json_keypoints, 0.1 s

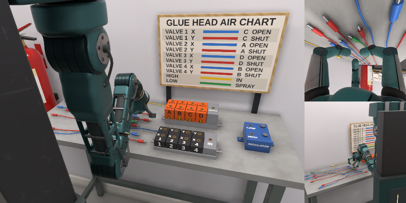R 390 165 45, 15 53 -83, -82 54 20, 25, tips 0 -21 137, 18 11 137, -18 10 136. Base. Camera -194 -362 534, 72 50 -48, 54 -84 -5
{"arm": {"points": [371.4, 100.9, 144.6, 408.2, 152.8, 40.4, 371.3, 177.2, 49.3], "thumb": [0.0, -20.8, 136.6], "index": [18.3, 10.6, 137.0], "middle": [-17.9, 10.3, 136.2]}, "base": [0.0, 0.0, 0.000]}

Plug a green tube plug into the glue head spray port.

{"arm": {"points": [356.8, 90.5, 135.1, 403.3, 150.3, 39.4, 375.2, 181.3, 55.6], "thumb": [0.0, -21.4, 137.0], "index": [18.7, 11.1, 137.4], "middle": [-18.4, 10.8, 136.5]}, "base": [0.3, 0.0, 0.000]}
